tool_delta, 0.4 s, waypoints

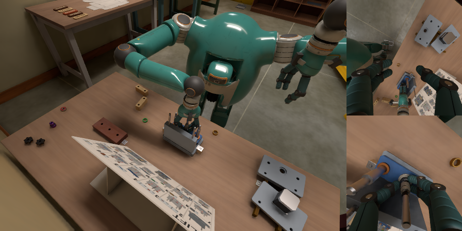R 90 603 455, -1 100 1, 100 1 0, 14, tips 0 -16 145, 12 15 146, -12 15 146. L 390 349 423, 0 100 1, -14 1 -99, 50, tips 0 34 146, 12 -33 147, -12 -33 146. Base. Camera 682, 4 75 66, 100 -6 0

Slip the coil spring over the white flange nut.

R500500500500500500503t500498500i500502500m500502500 L500500500500500500499t500499500i500500500m500501500 B500500500
